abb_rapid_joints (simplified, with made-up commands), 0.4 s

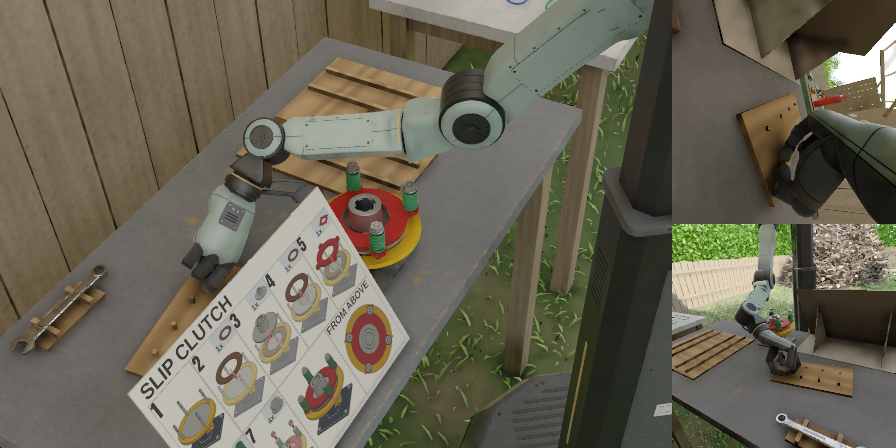R joints -76 36 47 50 -59 -120, 122 724 13, 7 57 -82, -97 22 7, 0, tips 22 42 128, 27 64 130, 8 54 76, -13 52 67. Torso joints 696. Base. Camera -979 540 1149, 72 -3 -69, -11 -99 -6
MoveAbsJ [-75.5,35.6,47.3,50.0,-59.4,-119.8], v10, fine, tool0;
g_MoveTo 0.0;
Set_thumb [22.1,42.4,128.2];
Set_index [27.1,64.0,129.5];
Set_middle [8.4,53.8,75.9];
Set_ring [-13.5,52.2,67.2];
Set_torso [695.9];
Set_base [0.0,0.0,0.0];

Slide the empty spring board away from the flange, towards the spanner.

MoveAbsJ [-79.0,37.7,43.0,49.7,-53.3,-117.6], v100, fine, tool0;
Set_thumb [24.6,54.0,122.6];
Set_index [27.3,55.9,125.6];
Set_middle [8.4,53.8,76.1];
Set_ring [-13.4,51.6,67.2];
